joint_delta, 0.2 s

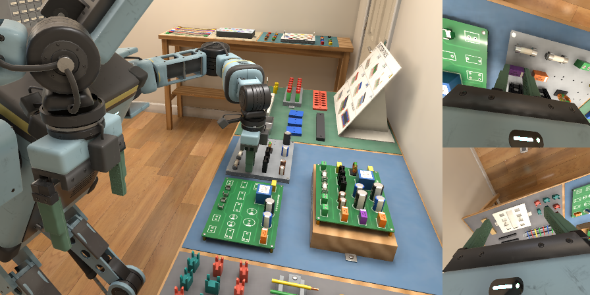R joints 19 134 35 117 137 -85 43, 380 -282 1118, 0 0 -100, 0 100 0, 110. L joints 128 62 -101 118 92 -85 62, 450 299 881, 0 0 -100, -11 99 0, 28. Torso joints 366. Base. Camera 664 -590 1423, -29 83 -47, 94 33 2

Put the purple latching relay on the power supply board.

L503498503499504495500494 B500500500
